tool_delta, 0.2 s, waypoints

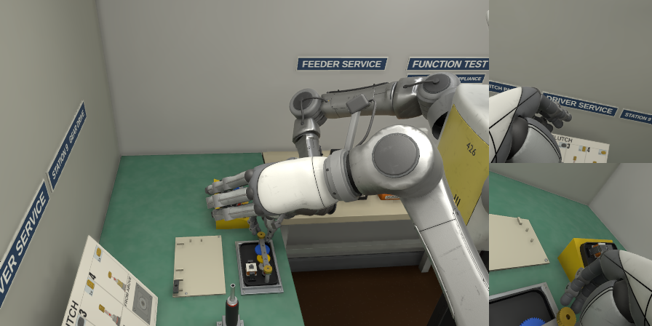R 89 904 933, -3 100 3, -68 -4 73, 28, tips 15 28 134, 26 73 135, 7 72 135, -11 46 62. L 26 382 495, -32 67 67, 91 3 41, 104, tips 9 10 133, 25 -112 135, 7 -113 135, -11 -113 131. Camera 1776, 2 56 83, 100 -4 0

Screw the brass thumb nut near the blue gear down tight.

R500500499500500499503t500499500i500502500m500502500r500497507 L500500500500500500500
